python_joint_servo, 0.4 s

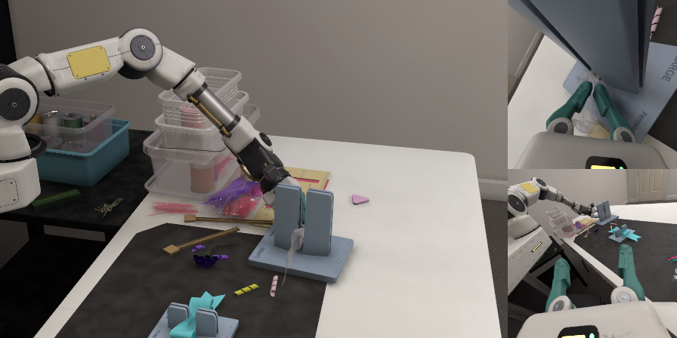R joints 29 48 22 104 -123 -85 -143, 422 -63 223, -18 98 -11, 98 18 -6, 72. L joints 96 76 31 72 48 38 6, 339 661 53, 84 7 -54, -36 -68 -64, 1. Torso joints 622. Camera 1303 -57 749, -76 48 -43, 53 85 0
right.servo_j([0.506, 0.837, 0.377, 1.822, -2.139, -1.475, -2.499])
right.gripper.move(0.072)
left.servo_j([1.676, 1.326, 0.539, 1.262, 0.834, 0.656, 0.103])
left.gripper.move(0.001)
torso.move(0.622)

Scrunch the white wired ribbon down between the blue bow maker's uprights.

left.gripper.move(0.026)
